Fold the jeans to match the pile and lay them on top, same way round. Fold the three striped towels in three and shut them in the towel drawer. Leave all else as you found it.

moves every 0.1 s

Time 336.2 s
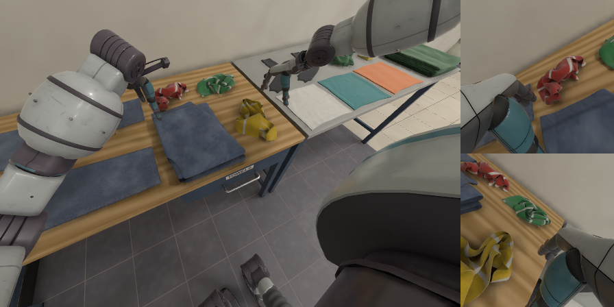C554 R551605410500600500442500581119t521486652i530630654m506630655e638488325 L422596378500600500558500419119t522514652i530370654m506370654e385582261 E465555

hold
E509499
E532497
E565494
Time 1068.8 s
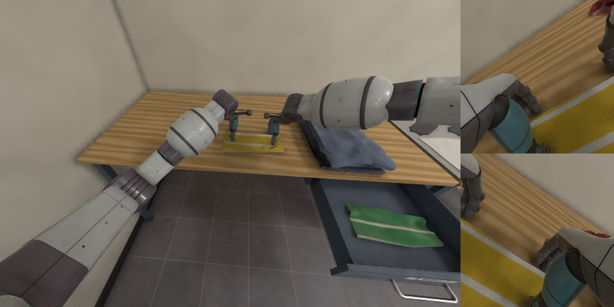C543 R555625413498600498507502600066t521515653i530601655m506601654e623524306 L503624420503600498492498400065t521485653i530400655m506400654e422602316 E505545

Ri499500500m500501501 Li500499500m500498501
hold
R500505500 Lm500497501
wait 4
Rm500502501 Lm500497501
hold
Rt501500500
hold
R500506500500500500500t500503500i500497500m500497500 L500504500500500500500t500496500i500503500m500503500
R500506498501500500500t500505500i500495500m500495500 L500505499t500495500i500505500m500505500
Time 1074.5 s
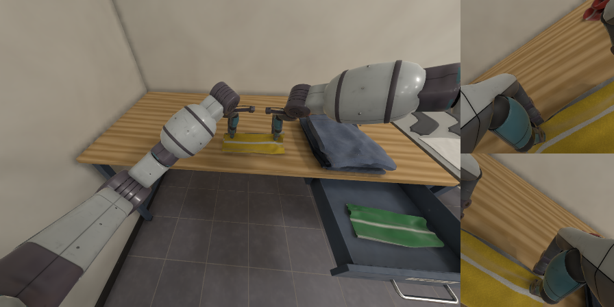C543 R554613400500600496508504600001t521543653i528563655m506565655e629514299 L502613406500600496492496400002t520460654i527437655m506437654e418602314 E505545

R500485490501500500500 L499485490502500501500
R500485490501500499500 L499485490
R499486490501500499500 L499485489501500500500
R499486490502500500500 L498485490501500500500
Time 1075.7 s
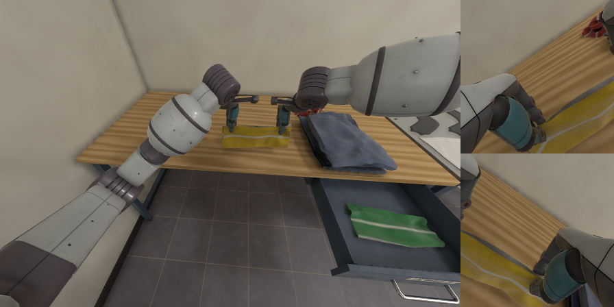C543 R553594387501600504508496600001t521543653i528563655m506565655e637505289 L501593393501600504492504400002t521460654i531438655m506437654e413599315 E505545

R499485490e506497492 L499486489502500500500
R499486490501500500500 L499486489t503465487m501511495
R499489492501500500500 L499490491501500500500
R500492494 L500493493
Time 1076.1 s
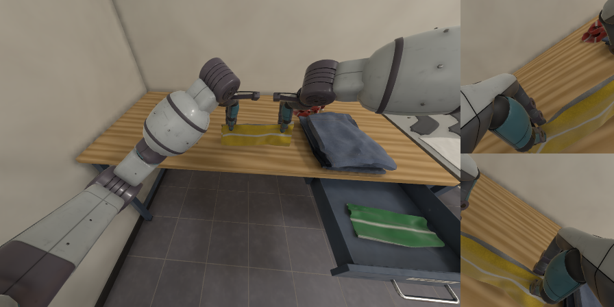C543 R553588383500600506508494599001t521543653i528563655m506565655e640503285 L501588389501600506492506401002t521460654i531439654m505437655e412599315 E505545

hold
hold
hold
hold
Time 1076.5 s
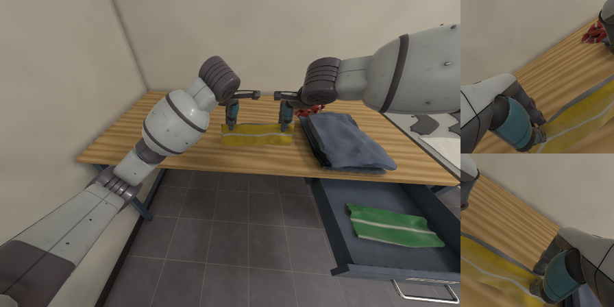C543 R553587382501600506508494599001t521543653i528563655m506565655e640503285 L501587388501600506492507401002t521461654i531439654m505438655e412598315 E505545

hold
hold
hold
R500500500
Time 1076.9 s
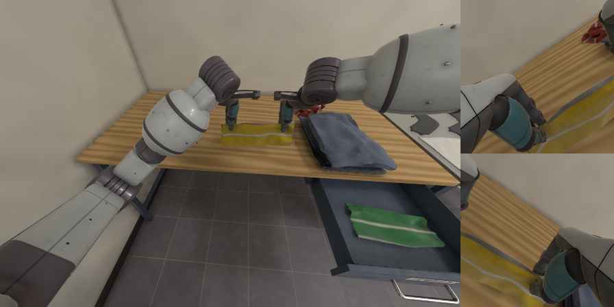C543 R553587382501600506508494599001t521543653i528563655m506565655e640503285 L501587388501600506492506401002t521461654i531439654m505438655e413598315 E505545

hold
hold
R500500500501500500500
hold
B498499500
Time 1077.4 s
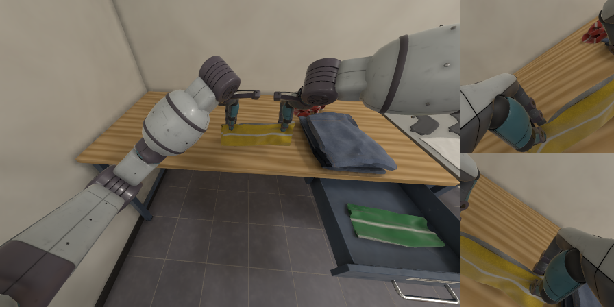C543 R553587382501600507508493599001t521543653i528563655m506565655e640503285 L501587388501600506492506401002t521461654i531439654m505438655e413598315 E505545

B490496500
B478491500
B464485500
B453481500
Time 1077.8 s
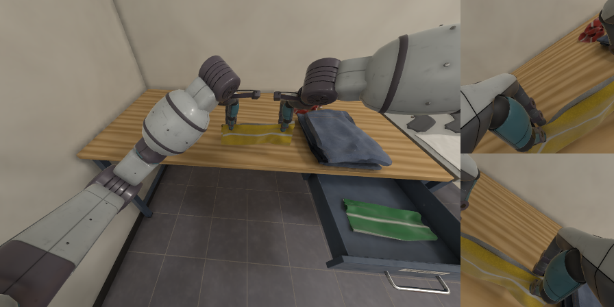C544 R553588382501600506508494599001t521543653i528563655m506565655e641503283 L501588387501600506492506400002t521461654i531439654m505438655e413598314 E505545

B446478500
B443476500
R500500500 B443476501
B447478501
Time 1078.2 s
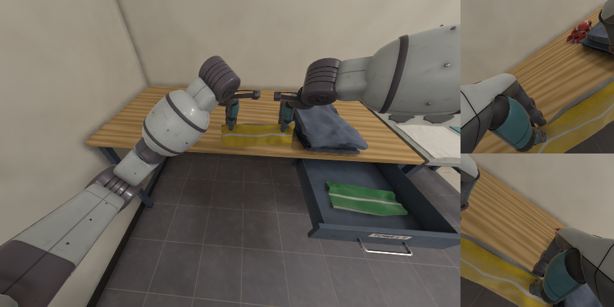C543 R553587382500600507508493599001t521543653i528563655m506565655e640503285 L501587388501600506492506401002t521461654i531439654m505438655e412598315 E505545

B454482500
B464486500
B476490500
R499503504499500499500 L498503504500500500500 B489495500
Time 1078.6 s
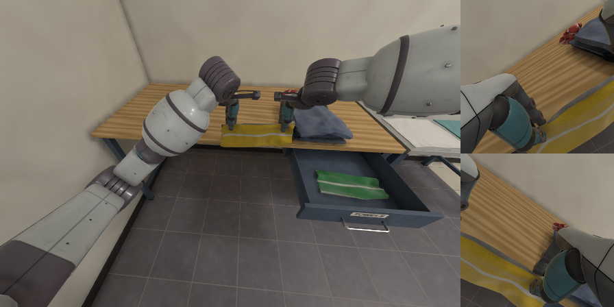C543 R553586383500600508508492599001t521543653i528563655m506565655e640503286 L501586388501600507492507401002t521461654i531439654m505438655e412599316 E505545

L499503504 B498498500
B502497500
B501494500
B499490500
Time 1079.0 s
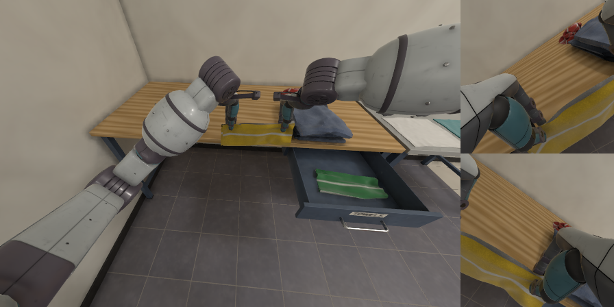C543 R553587382501600507508493599001t521543653i528563655m506565655e641503284 L501587388501600507492507401002t521461654i531439654m505438655e413598314 E505545

B498487500
B499484500
B499481500
R500501501 B499479500
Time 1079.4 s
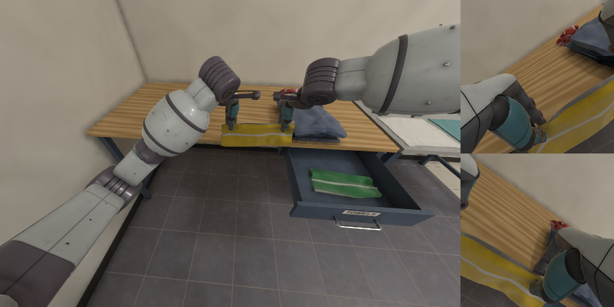C543 R553587383501600507508493599001t521543653i528563655m506565655e641503285 L501587388501600507492507401002t521461654i531439654m505438655e414598315 E505545

B499476500
B499474500
B498472500
B498470499
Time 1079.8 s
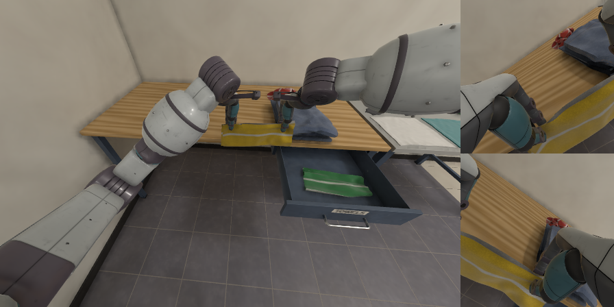C543 R553587382501600507508493599001t521543653i528563655m506565655e640503285 L501587388501600507492507401002t521461654i531439654m505438655e412598315 E505545

B499468499
B499466500
B499464500
B498463500
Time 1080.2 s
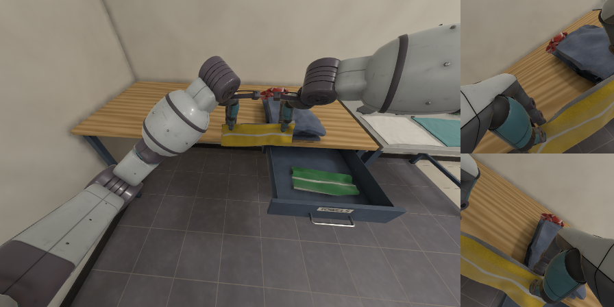C543 R553587382501600507508493599001t521543653i528563655m506565655e640503285 L501587388501600507492507401002t521461654i531439654m505438655e413598315 E505545

B498462500
B498461500
B499460500
B499460500
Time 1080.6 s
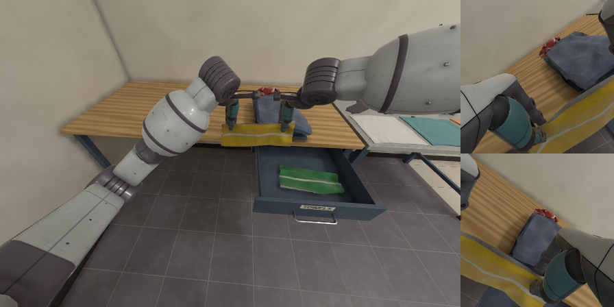C543 R553587382501600507508493599001t521543653i528563655m506565655e642503285 L501587388501600507492507401002t521461654i531439654m505438655e415598315 E505545

B498459500
B498459500
B498459500
B498460500
